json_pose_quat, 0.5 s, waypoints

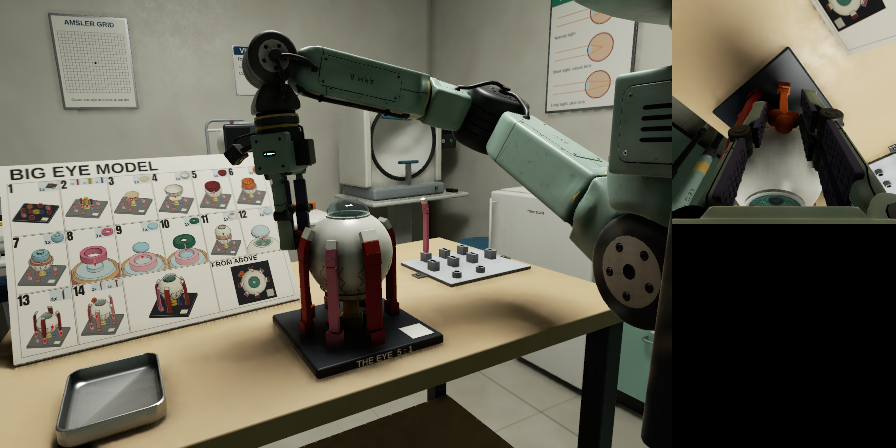R 549 323 147, -4 -6 -100, 87 -48 -1, 32. Base. Camera -59 412 282, 95 -25 -20, -26 -96 -4
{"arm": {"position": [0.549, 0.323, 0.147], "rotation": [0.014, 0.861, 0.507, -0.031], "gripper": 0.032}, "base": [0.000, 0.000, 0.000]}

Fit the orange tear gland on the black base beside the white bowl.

{"arm": {"position": [0.548, 0.320, 0.139], "rotation": [0.012, 0.861, 0.507, -0.018], "gripper": 0.023}}
